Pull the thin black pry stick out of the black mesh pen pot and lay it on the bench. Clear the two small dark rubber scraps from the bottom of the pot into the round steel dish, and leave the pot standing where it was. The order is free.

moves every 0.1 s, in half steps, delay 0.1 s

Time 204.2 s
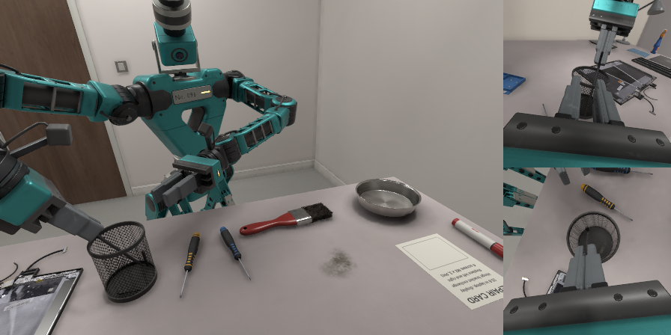C524 R434561338534586538572502430005e372504376 L454559358449508414414500551022e524545465

L497500499500500500504
R502502495501492497500 L486500486
R503502490505482496500 L471502471
R505504485505476496500 L463506463
R508504484505472496500 L464508465500498500500
R509504485507474495500 L472510473
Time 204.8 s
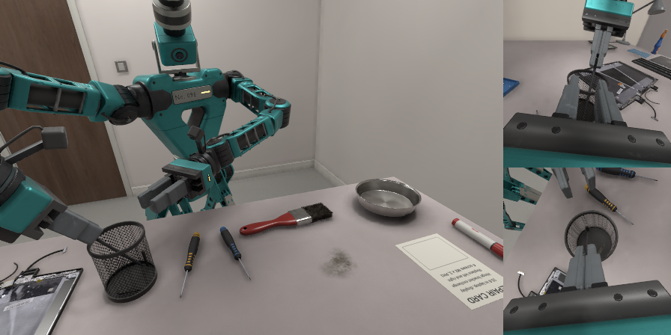C524 R435561335530584545581502441005e382504372 L448560351449508414414500551026e514546459

R508504488507480497500 L481510480
R504502494504490499500 L490510485500498500500
L493512492
L497508497
L500504500
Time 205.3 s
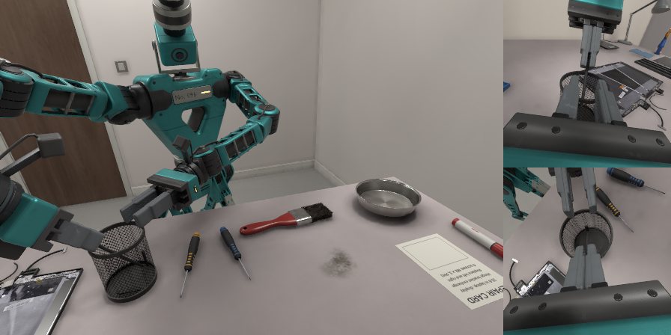C524 R436562334526582552588502452005e389506370 L443562347451508413413500549026e508549457

hold
hold
R500504500502500499500
R503506501
R503504503
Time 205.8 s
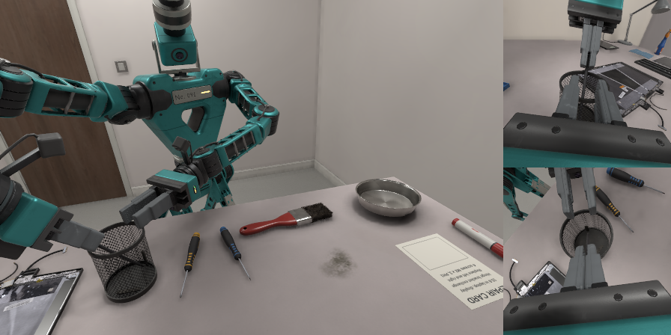C524 R436563334526581552588503452005e389506370 L443562347451508413413500550026e508549457

R502502506
R501502504502500499500
R500502500504500499500
R499500496504500499500
R499496496505500496500
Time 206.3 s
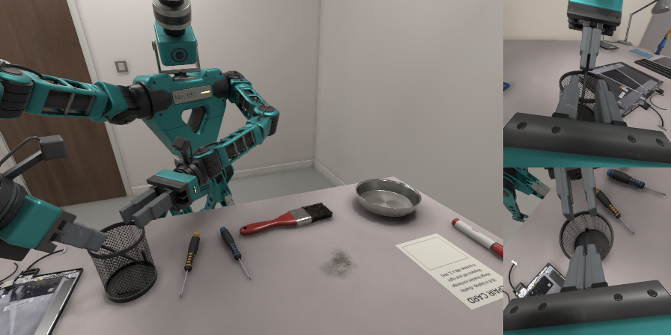C524 R436563334527580553588503452005e390507370 L443562347451508413413500550026e508549457

R497496493507500495500
R497498493509500496500
R497498493507500497500
R498494494507500497500e522506495
R498494494507500497500
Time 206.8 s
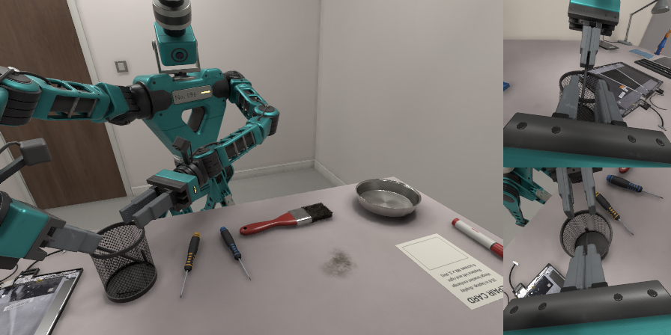C524 R435562332530575559588503452005e394510368 L443562347451508413413500549026e508549457

R498496494506498498500
R498496494506500498500
R496496495504500499500e521502498
R499494496504500499500e522498502
R501490497e518496501
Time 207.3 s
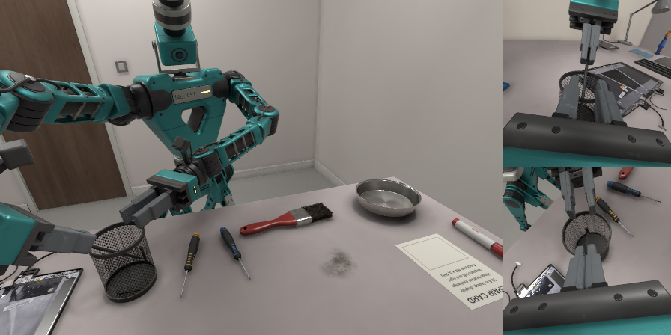C524 R435560331531572563588503452005e400512368 L443562347451508413413500550026e508549457

R499490498
R499490498
R500494500
hold
hold
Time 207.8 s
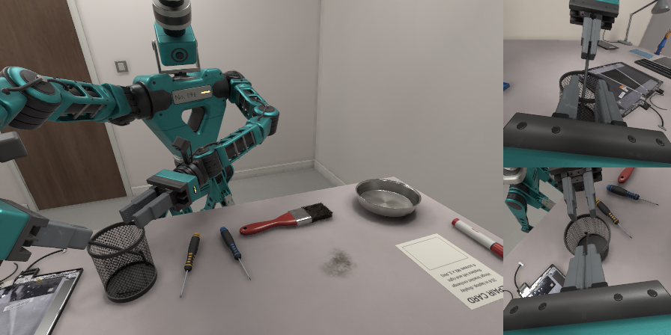C524 R435558331531571563588503452005e401511368 L443562347451508413413500550026e508549457

hold
R502496506493500503500
R506492515485500506500
R507490517482500509500
R509494516484500509500
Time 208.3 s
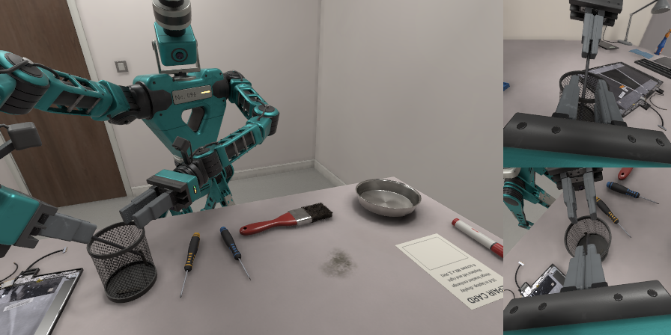C524 R436557333528578556588503452005e395502371 L443562347451508413413500550026e508549457

R508500514488500507500
R507504512489500504500
R506506509493500503500
R504508505496500501500
R503510503497500503500
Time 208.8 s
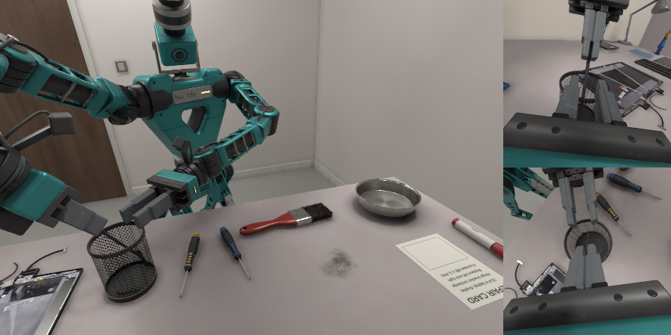C524 R438557336524585547588502452005e391496374 L443562347451508413413500550026e508549457

R503508503
R501504504498500501500
R501502502
hold
hold
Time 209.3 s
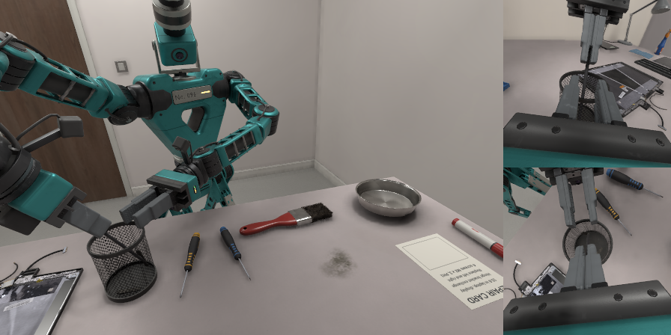C524 R438558337523586546588502452005e391495374 L443562347451508413413500550026e508549457

R498502501502504499500
R494504502502508499500
R491504506502508499500
R492502507500508500500
R492502507501508502500
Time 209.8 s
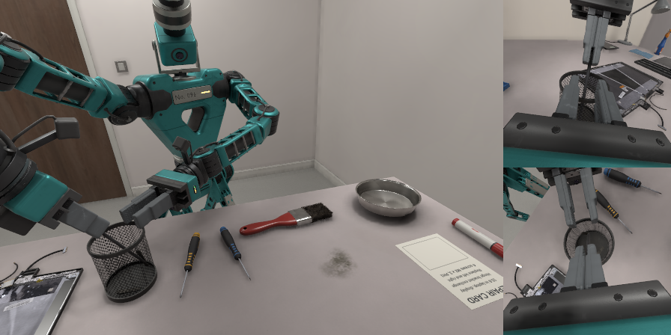C524 R437559338527586544584501446005e387494375 L443562347451508413413500550026e508549457

R493500505503508501500
R493498505503508501500
R493498505502508499500
R495498504502510499500
R499498503502512499500e492492507
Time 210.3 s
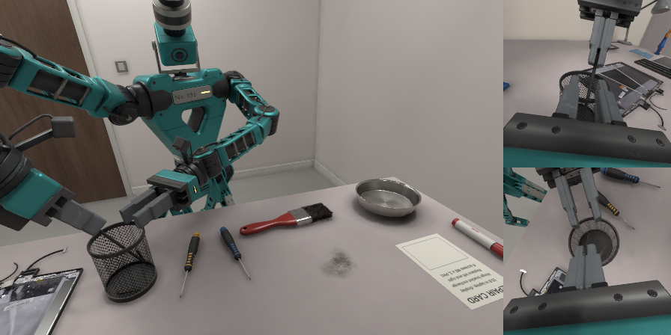C524 R435559339530586542579502439005e382493377 L443562347451508413413500550026e508549457

R501498502502510499500
R503498501502508499500
R505498496500500500500
R508498493500494500500
R505500496500494500500
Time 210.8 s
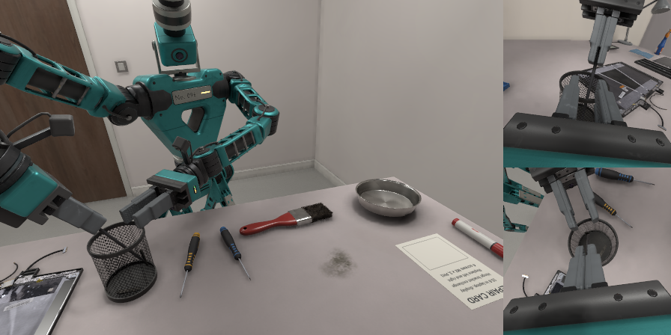C524 R436558338531586541577502436005e383492377 L443562347451508413413500550026e508549457

hold
hold
R493508503502512499500
R486514508501524497500
R485514510501528497500
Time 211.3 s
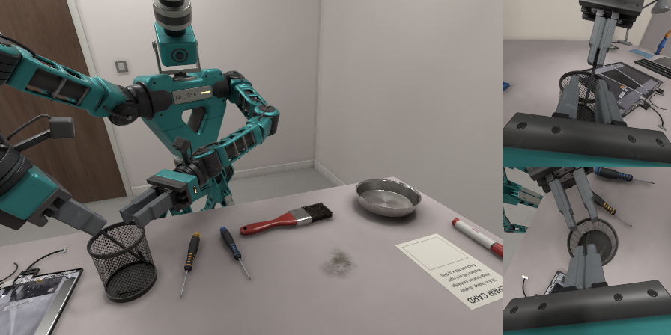C524 R435560339535585538572501430005e379493379 L443562347451508413413500550026e508549457

R487510512502526499500
R491508510502522499500
R492504507504516499500
R497500503
R503498501
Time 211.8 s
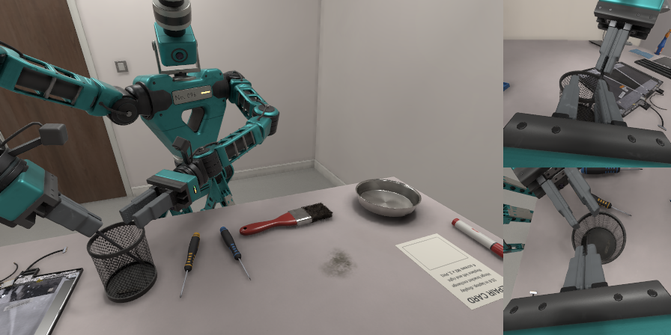C524 R432561341543584532558502419005e371492382 L443562347451508413413500550026e508549457

R506494498500498500500
R507494497500496500500
R506496498
R506496498500496500500
R505494496
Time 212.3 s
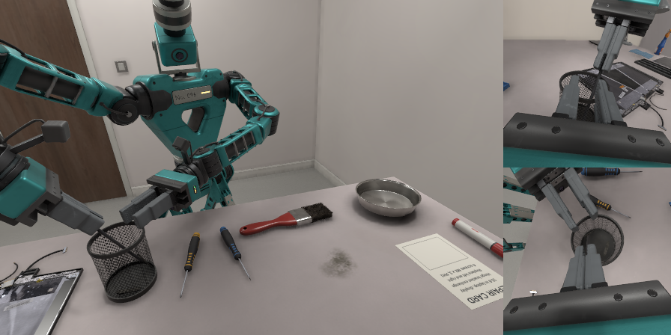C524 R434560341541585533561502421005e373492382 L443562347451508413413500549026e508549457

R505494496500498500500
R506496498500498500500
R506496498500494500500
R507500495500486500500
R508506493501478497500
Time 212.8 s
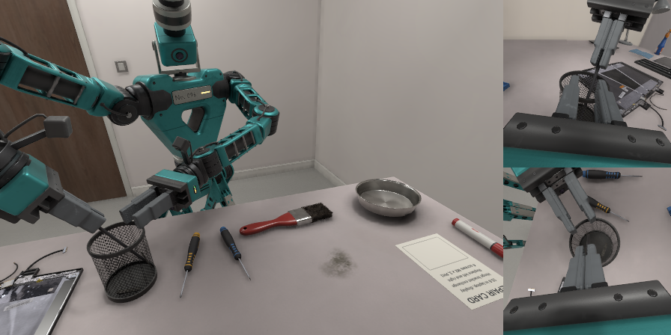C524 R435559340539585536566502424005e376492380 L443562347451508413413500549026e508549457

R509508490501474497500
R510506492502472499500
R510506494500472500500
R512508493500472500500
R511508491502472499500
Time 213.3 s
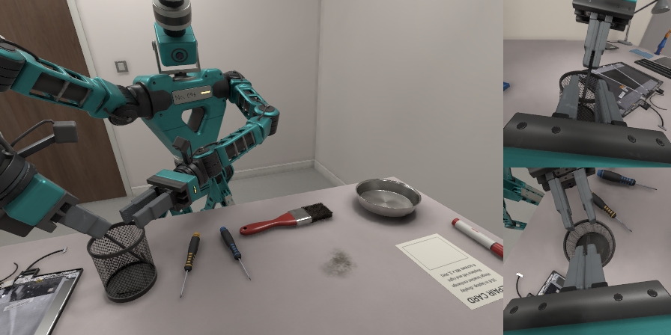C524 R438560337529584545583502444005e387496375 L443562347451508413413500549026e508549457

R510506494502476499500
R507504497500486500500
hold
hold
hold
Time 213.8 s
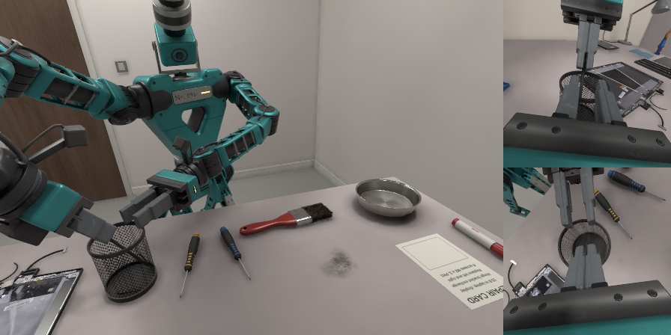C524 R439561337523584549589502455005e393498373 L443562347451508413413500550026e508549457

R494500502502510499500
R490498506502520499500
R489494509498524501500
R492492512496526501500
R493492514498526501500
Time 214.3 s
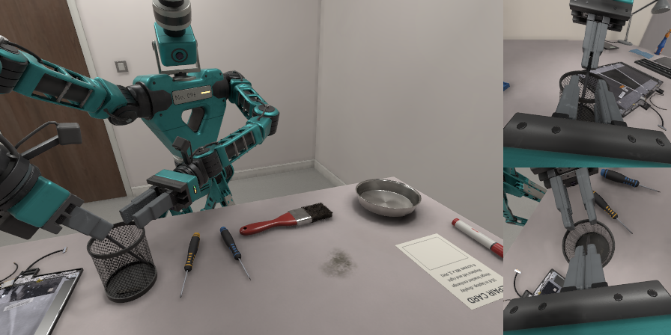C524 R437560339532585541578501438005e384495376 L443562347451508413413500550026e508549457

R494492511499524503500e468480522
R496490510499524503500e474478521
R496490510499522503500
R497494508501514502500
hold
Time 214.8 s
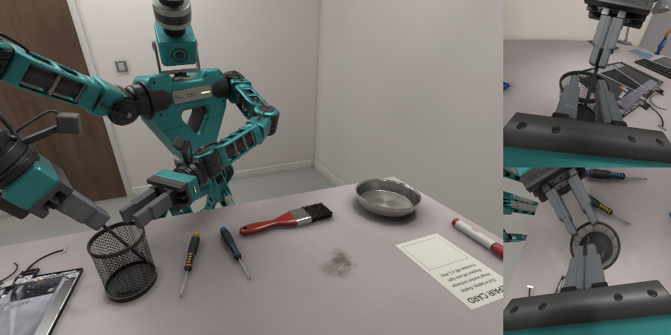C524 R436558341537587534566502424005e376490381 L443562347451508413413500549026e508549457

hold
R499498503502504499500
R499496503503508497500
R498494501503510497500
R498492501503510497500
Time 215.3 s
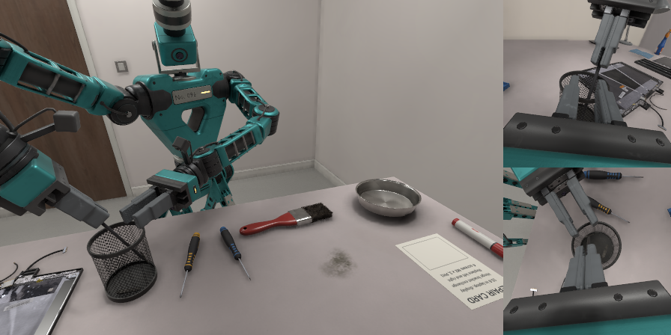C524 R436557341539586532561502421005e374490382 L443562347451508413413500550026e508549457

R499494498
R501496497503500497500
R502498495
R504496494503498497500
hold
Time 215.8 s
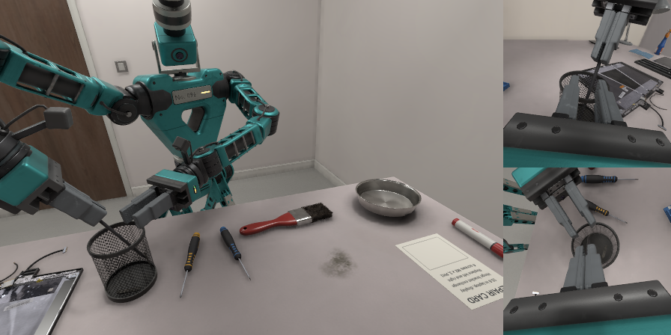C524 R436555340542584533560502420005e374491382 L443562347451508413413500550026e508549457

hold
hold
hold
R500500500
hold
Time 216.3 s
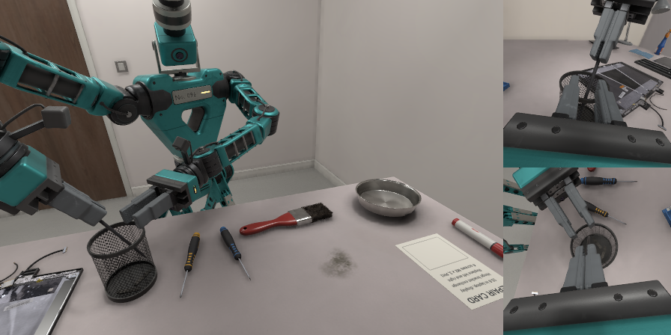C524 R436555340542584534560502420005e374491382 L443562347451508413413500550026e508549457

R504498499496494506500
R509498494490486513500
R511498491485482517500
R507498491483480518500
R505498491479480517500
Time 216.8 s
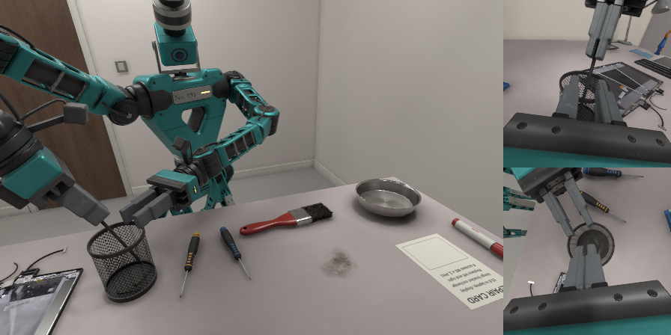C524 R438555339528592529570502428005e382486381 L443562347451508413413500549026e508549457

R505498491477480518500
R504500494477480518500
R502504495477482518500e513484510
R500506500476484516500e499488509
R501506504474486517500e496488510
